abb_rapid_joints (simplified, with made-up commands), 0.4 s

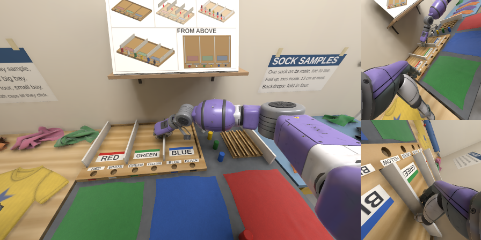R joints 102 50 -89 91 69 -34 -31, 627 -182 50, 45 -20 -87, 37 93 -3, 21, tips 16 29 124, 24 65 126, 7 64 125, -10 40 64. L joints 57 99 -26 123 114 -53 -27, 400 300 203, 0 0 -100, -64 77 0, 96, tips 15 12 123, 21 -106 124, 4 -106 125, -13 -107 122. Torso joints 398. Base. Head -28 36. Camera 175 -41 493, 71 -38 -59, -47 -88 0
T_ROB_R: MoveAbsJ [101.7,49.8,-89.0,90.9,69.1,-34.0,-31.0], v10, fine, tool0;
T_ROB_R: g_MoveTo 21.1;
T_ROB_R: Set_thumb [15.5,28.7,124.3];
T_ROB_R: Set_index [23.5,65.2,125.9];
T_ROB_R: Set_middle [6.9,64.4,125.4];
T_ROB_R: Set_ring [-10.1,40.2,64.2];
T_ROB_L: MoveAbsJ [56.5,99.4,-25.6,123.0,114.3,-53.4,-27.2], v10, fine, tool0;
T_ROB_L: g_MoveTo 96.0;
T_ROB_L: Set_thumb [15.0,12.0,123.1];
T_ROB_L: Set_index [21.1,-105.7,124.2];
T_ROB_L: Set_middle [4.0,-106.2,125.3];
T_ROB_L: Set_ring [-12.5,-106.9,121.5];
Set_torso [397.7];
Set_base [0.0,0.0,0.0];
Set_head [-27.9,36.1];

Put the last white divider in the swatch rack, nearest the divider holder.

T_ROB_R: MoveAbsJ [103.5,50.8,-88.1,92.5,70.4,-36.4,-31.2], v60, fine, tool0;
T_ROB_R: Set_thumb [15.6,28.1,124.3];
T_ROB_R: Set_index [23.4,65.3,125.9];
T_ROB_R: Set_middle [5.9,64.4,125.4];
T_ROB_R: Set_ring [-10.0,40.4,65.5];
T_ROB_L: MoveAbsJ [56.5,99.4,-25.7,123.0,114.3,-53.4,-27.3], v10, fine, tool0;
